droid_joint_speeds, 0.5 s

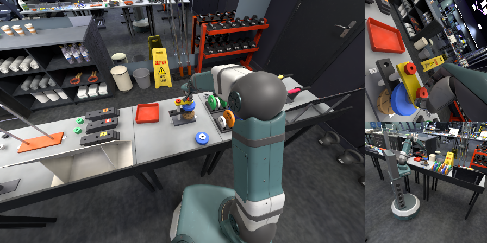R joints -25 28 98 14 -23, 622 269 980, 18 -18 -97, 72 69 0, 14, tips 17 25 124, 15 63 125, 7 45 63. Torso joints 599. Base. Head 11 53. Camera 13 188 1543, 60 12 -79, 19 -98 0

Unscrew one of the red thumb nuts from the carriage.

[-0.04, -0.06, 0.20, -0.33, -0.61, 1.00, 0.000, 0.000, 0.000, 0.000, 0.000, 0.000, 0.000, 0.000, 0.000, 0.000, 0.000, 0.000, 0.000, 0.00, 0.00]
